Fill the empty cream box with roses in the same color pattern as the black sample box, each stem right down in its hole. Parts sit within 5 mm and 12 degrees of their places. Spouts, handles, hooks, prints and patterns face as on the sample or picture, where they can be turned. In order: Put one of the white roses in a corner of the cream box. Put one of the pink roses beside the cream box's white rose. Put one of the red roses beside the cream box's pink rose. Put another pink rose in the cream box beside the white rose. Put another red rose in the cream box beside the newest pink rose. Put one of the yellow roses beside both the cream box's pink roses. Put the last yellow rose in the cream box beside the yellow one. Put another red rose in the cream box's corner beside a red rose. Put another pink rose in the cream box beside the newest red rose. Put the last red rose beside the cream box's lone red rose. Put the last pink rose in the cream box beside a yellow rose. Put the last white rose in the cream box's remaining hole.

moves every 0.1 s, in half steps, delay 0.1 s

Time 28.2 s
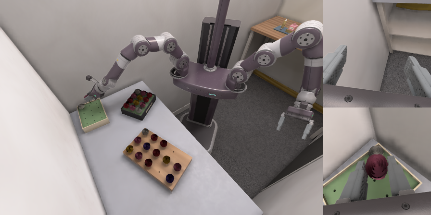C550 R368688434419559508510500600034e467610450 L651682350463565434438536570094e645585410

R464544526500504500500
R482538514
R494528506500502502500
R498514502
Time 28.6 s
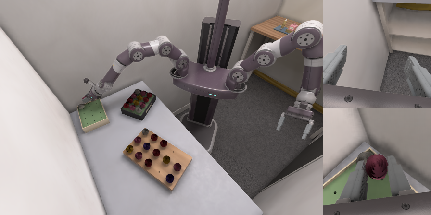C550 R361696439420559510512500599034e459619451 L651682350463565434438536570094e645585410

R500504502
hold
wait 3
R502498500
hold
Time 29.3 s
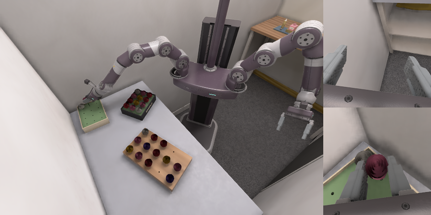C550 R361698439419558511513500599034e459622451 L651682350463565434438536570094e645585410

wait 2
R502500502
R502506502
R502508502
R502510502
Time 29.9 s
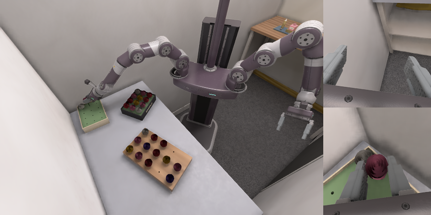C550 R361698439419558511513500599034e459622451 L651682350463565434438536570094e645585410

R502510500
R500510500
R500510502
R502510502
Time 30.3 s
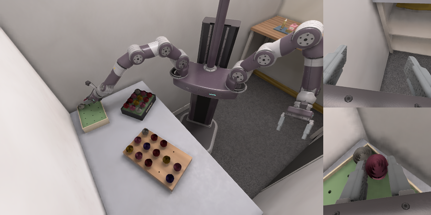C550 R361701439419558511513500599034e459624451 L651682350463565434438536570094e645585410

R502510502
R502510500
R500508502
R500508502
